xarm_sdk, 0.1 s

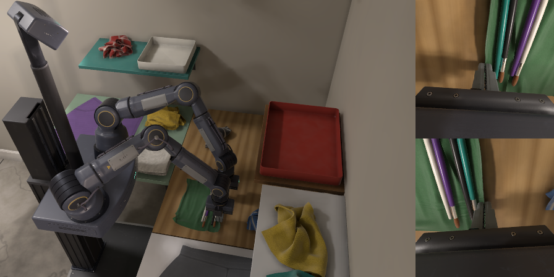R 551 -4 770, 0 0 -100, 100 -6 0, 2. L 558 124 770, 0 0 -100, -100 6 0, 2. Base. Camera 681 -927 2154, -13 70 -70, 99 16 -2
right.set_servo_cartesian([550.9, -3.9, 769.9, -179.8, 0.2, 86.8])
right.set_gripper_position(14)
left.set_servo_cartesian([557.6, 124.4, 769.8, 179.8, -0.1, -93.4])
left.set_gripper_position(13)
base.move(0.0, 0.0, 0.0)

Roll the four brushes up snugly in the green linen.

right.set_servo_cartesian([552.3, -4.3, 770.1, -179.9, 0.2, 86.8])
right.set_gripper_position(30)
left.set_servo_cartesian([559.0, 123.8, 769.8, 179.9, -0.1, -93.3])
left.set_gripper_position(30)
base.move(-0.1, 0.0, 0.0)
